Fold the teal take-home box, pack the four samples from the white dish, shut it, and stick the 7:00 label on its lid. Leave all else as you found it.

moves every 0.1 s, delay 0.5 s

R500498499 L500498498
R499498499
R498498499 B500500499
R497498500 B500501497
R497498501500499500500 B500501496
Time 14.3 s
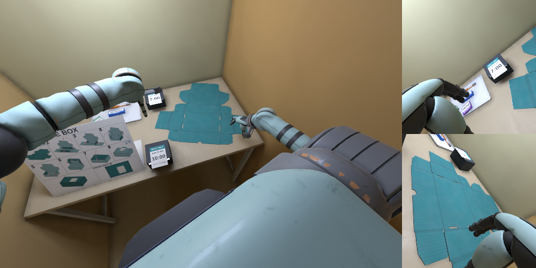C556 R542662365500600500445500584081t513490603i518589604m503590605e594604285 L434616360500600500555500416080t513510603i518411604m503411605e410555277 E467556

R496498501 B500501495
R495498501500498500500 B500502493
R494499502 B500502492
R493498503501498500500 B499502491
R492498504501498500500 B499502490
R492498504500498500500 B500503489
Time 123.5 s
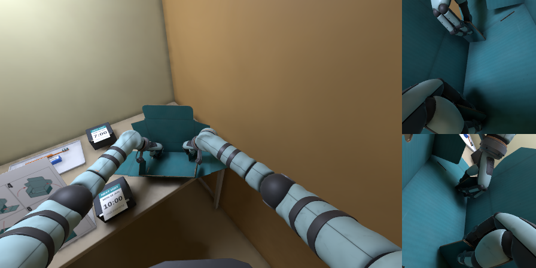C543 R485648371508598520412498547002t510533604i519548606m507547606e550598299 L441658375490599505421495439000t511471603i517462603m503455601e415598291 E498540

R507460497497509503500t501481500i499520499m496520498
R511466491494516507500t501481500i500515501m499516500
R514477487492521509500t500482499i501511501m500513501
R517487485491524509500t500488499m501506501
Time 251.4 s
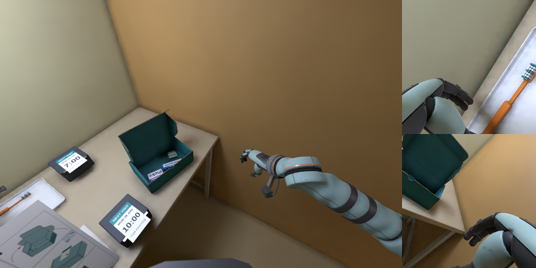C544 R538616329490597522459476588043t512511604i518567606m503567606e613597261 L302646301489597479587500451050t513492605i518429605m503429606e365555257 E498540

L501506499t500496500i500505500m500506500
L502500499t500496500i500505500m500506500
Lt500496500m500506500
Lt500495500i500505500m500506500
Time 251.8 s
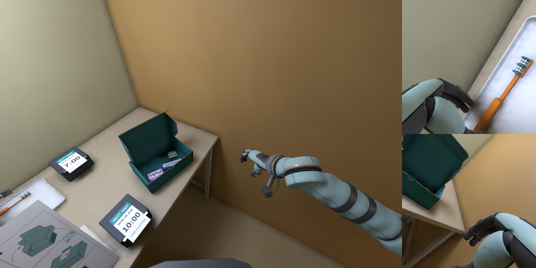C544 R538616329490597522459476588043t512511604i518567606m503567606e613597261 L302655301489597479587499451039t513487605i518435605m503435606e367562260 E498540

L501500499500500500500t500495500i500505500m500506500
Lt500495500i500505500m500506500
Lt500495500i500506500m500506500
Lt500495500i500507500m500506500
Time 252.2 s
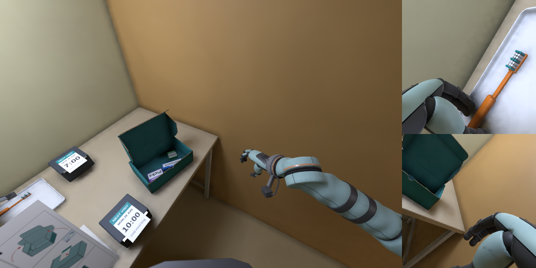C544 R537616329490597522459476588043t512511604i518567606m503567606e612597261 L302656301488597479587500451029t513483605i517439605m503443606e367564261 E498540

Lt500495500i500507500m500506500
Lt500499499i500508499m500502499
Li501508499
Li501508500
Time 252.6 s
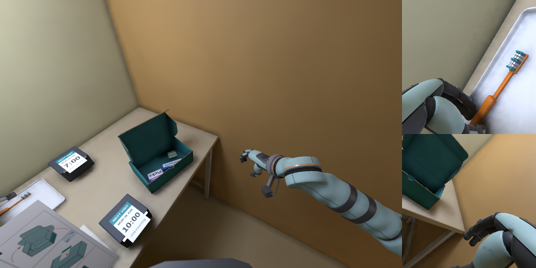C544 R537616329490597522459476588043t512511604i518567606m503567606e612597261 L302656301488597479587501451018t513477605i517442606m503450606e367564261 E498540

Li500506500
L502496499t499500500i500508499
L502487499t500496499i500504498m500502499
L501477499t501491498i500505497m500503499
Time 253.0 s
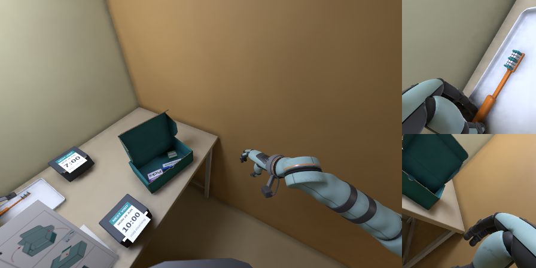C544 R537616329490597522459476588043t512511604i518567606m503567606e612597261 L302656301488597479587500451011t513476604i518450606m503453606e367564261 E498540

L502474499i499503498
L502480499t501491498
L502490499i499505498
L501496499
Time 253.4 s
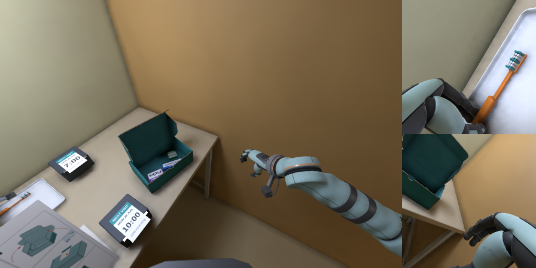C544 R538616329490597522459476588043t512511604i518567606m503567606e613597261 L302654301488597479587500451010t512477604i518455606m503453605e366561260 E498540

hold
hold
hold
hold
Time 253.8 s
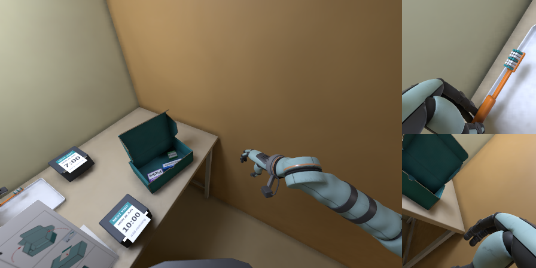C544 R538616329490597522459476588043t512511604i518567606m503567606e613597261 L302647301488597479587500451009t513475604i517453606m503454605e365555257 E498540

L503498499
hold
hold
hold
L516481506500501500500
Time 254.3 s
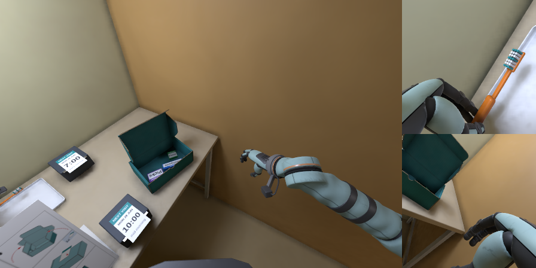C544 R538616329490597522459476588043t512511604i518567606m503567606e613597261 L302647301488597479587500451009t513475604i517454605m503454605e365555257 E498540

L532466514500502500500
L544467519500503500500
L551474522500504500500t501490497m500504498
L553477525500504500500t501489497i500506498e502485501
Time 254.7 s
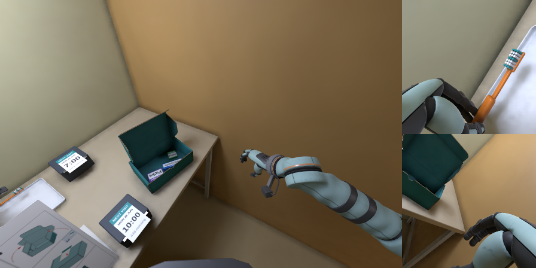C544 R538616329490597522459476588043t512511604i518567606m503567606e613597261 L303647301488597479587500451009t513475604i517454605m503454605e365555257 E498540

L554479526500504499500e503488504
L554479525500504499500i500507498e504489507
L554479523500504500500m501504498
L556480519500506500500
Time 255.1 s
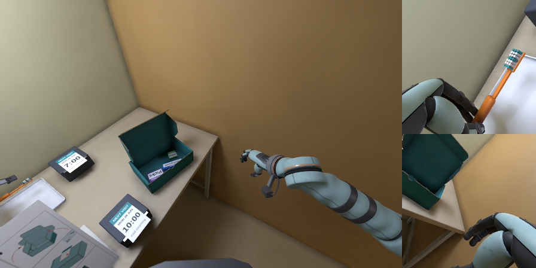C544 R538616329490597522459476588043t512511604i518567606m503567606e613597261 L320634309487597480585500447009t513475604i517454605m503454605e364543252 E498540

L559484515500508499500
L560487510500510499500
L561489506500512500500
L561491504499513500500
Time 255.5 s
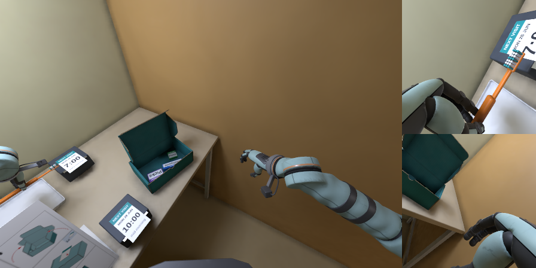C544 R538616329490597522459476588043t512511604i518567606m503567606e613597261 L343626320485597481581501442008t513475604i518454606m503454605e365539254 E498540

L561492502499513499500e509497520
L562494498500512499500
L561496493500512500500
L560500487500511500500
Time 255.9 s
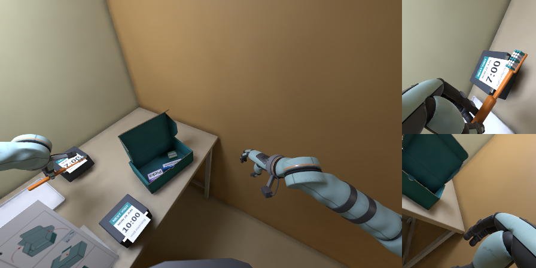C544 R537616329490597522459476588043t512511604i518567606m503567606e612597261 L369620326483597483572501430008t513475604i518454606m504454605e367537259 E498540

L559503482500510499500
L558504482500509499500
L558505484499508499500e529506539
L559506492499507500500
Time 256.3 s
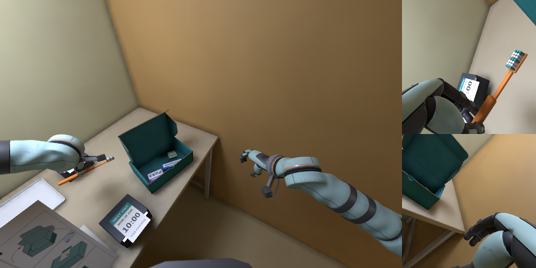C544 R537616329490597522459476588043t512511604i518567606m503567606e612597260 L396618325479597487557501418008t513475604i518454606m504454605e371537268 E498540

L560507501500505500500t502489497
L558508511500503499500
L554508521500503499500
L543508535
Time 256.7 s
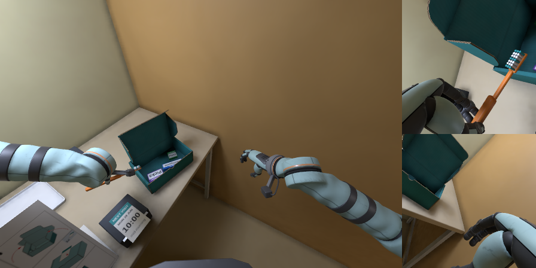C543 R538616329490597522459476588043t512511604i518567606m503567606e612597261 L422621318478597490545500411008t513475604i518454606m504454605e380540283 E498540

L529507546
L511505552
L494504555
L477502551501501499500
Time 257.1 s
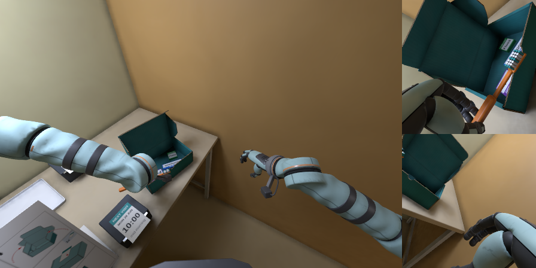C543 R537616329490597522459476588043t512511604i518567606m503567606e612597260 L447625323477597491539500408008t514475604i518454606m504454605e401545300 E498540

L467503542
L468510530
L475520519501501500500
L486528510
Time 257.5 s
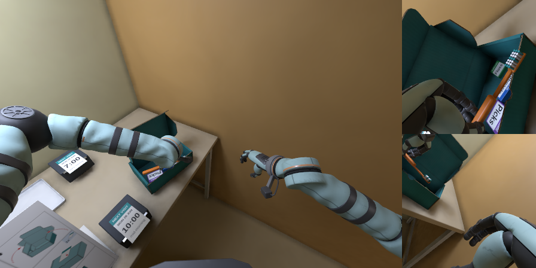C543 R537616329490597522459476588043t512511604i518567606m503567606e612597260 L454628346477597490539500408008t514475604i518454606m504454605e410552304 E498540

L494534503
L497537500
L497537499
L497531498e509519499
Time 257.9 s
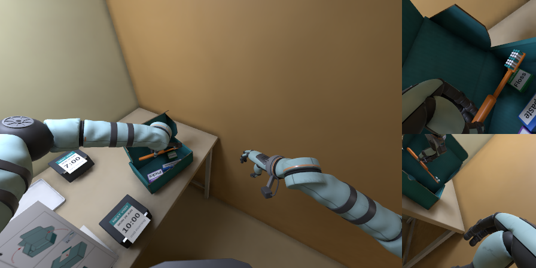C543 R537616329490597522459476588043t512511604i518567606m503567606e612597260 L443634360478597490538499408008t514475604i518454606m504454605e407557303 E498540

L498522498
L499510499
Lt501492498i499504498m500503499
hold
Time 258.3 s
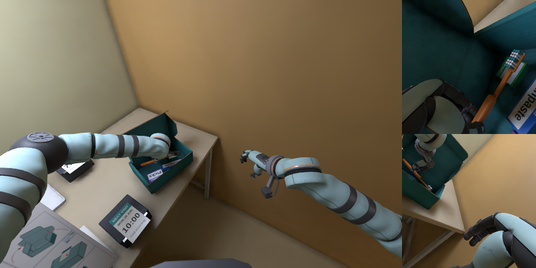C543 R537616329490597522459476588043t512511604i518567606m503567606e612597260 L442650361478597490538499407008t514475604i518454606m504454605e410568302 E498540

hold
hold
hold
L499499500
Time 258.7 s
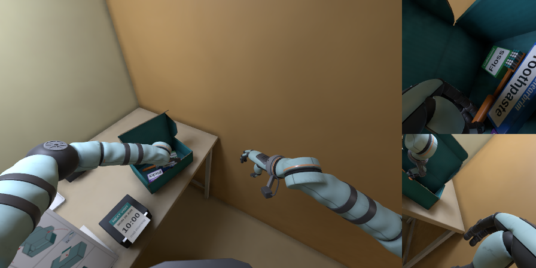C544 R537616329490597522459476588043t512511604i518567606m503567606e612597260 L442656361478597491538500407008t514475604i518453606m504454605e412572302 E498540

L498499500
hold
hold
hold
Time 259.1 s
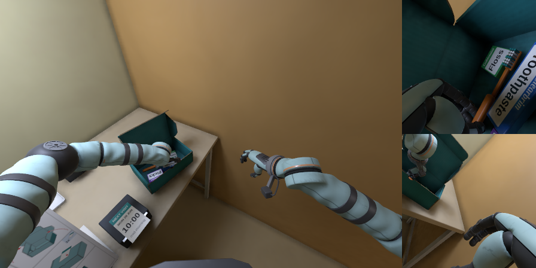C544 R537616329490597522459476588043t512511604i518567606m503567606e612597260 L442656361478597491538500407009t514475604i518453605m504454605e412572302 E498540

Lt500496499i500502499m500502499
Lt499500500i500501500m500501500
Lt500501500i500499500m500499500
Lt500502500i500498500m500498500
Lt500502500i500497500m500497500
Lt500503500i500497500m500497500
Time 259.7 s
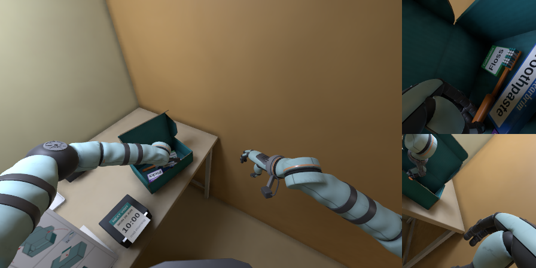C544 R537616329490597522459476588043t512511604i518567606m503567606e612597260 L441656361478597491538500407009t514475604i518453605m504454605e412572302 E498540

Lt500504500i500492500m500491500
Lt500502500
Lt499499500
hold
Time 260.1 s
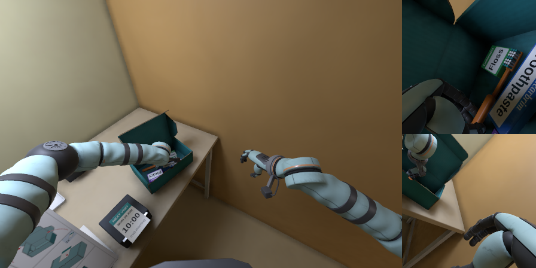C544 R537616329490597522459476588043t512511604i518567606m503567606e612597260 L441656361478597491538500407013t513477604i518451606m504452605e412572302 E498540

hold
hold
L500488498
L500470498
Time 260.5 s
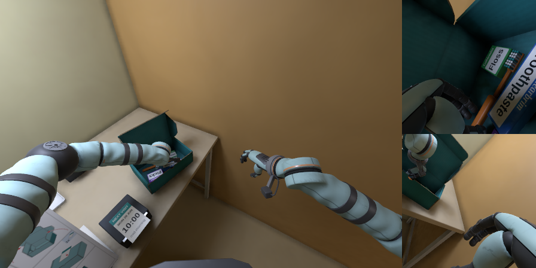C544 R537616329490597522459476588043t512511604i518567606m503567606e612597260 L441656361478597491538500407023t513480604i518444606m504444605e412572302 E498540

L502458497
L505456494
L514460486e499473504
L527467476
L535470470500499500500
